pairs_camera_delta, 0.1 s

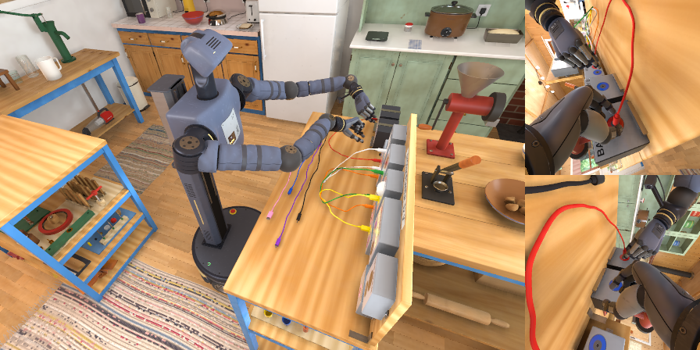R 457 -171 1230, 80 59 14, 38 -67 64, 12, tips 16 28 124, 15 66 125, 7 44 74, -10 40 66, -22 39 59. L 553 -283 1334, 79 59 14, 38 -67 64, 12, tips 15 -28 125, 15 -67 126, 7 -43 71, -10 -40 63, -22 -40 57. Base. Camera 1691, -7 -71 -70

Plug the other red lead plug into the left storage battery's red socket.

R: grip=-1 thumb thumb_x=+1 thumb_y=+0 thumb_z=+0 index index_x=+0 index_y=-1 index_z=+0 middle middle_x=+0 middle_y=+0 middle_z=+0 ring ring_x=+0 ring_y=-1 ring_z=-1 little little_x=+0 little_y=+0 little_z=+0 | L: position x=-2 y=+0 z=+1 rotation rx=-0.1 ry=+0.3 rz=-0.3 thumb thumb_x=+0 thumb_y=+0 thumb_z=+0 index index_x=+0 index_y=+0 index_z=+0 middle middle_x=-1 middle_y=+0 middle_z=+1 ring ring_x=+0 ring_y=+0 ring_z=+2 little little_x=+1 little_y=+0 little_z=+1 | base forward=+0 left=+0 turn_left=+0.0
